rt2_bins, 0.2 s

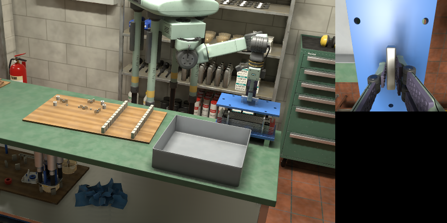R 674 92 200, 0 0 -100, -73 68 0, 15. Base. Camera 1988 -1041 870, -80 43 -42, 45 89 7

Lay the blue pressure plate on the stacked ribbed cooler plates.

0 128 129 126 128 128 128 255 128 128 128
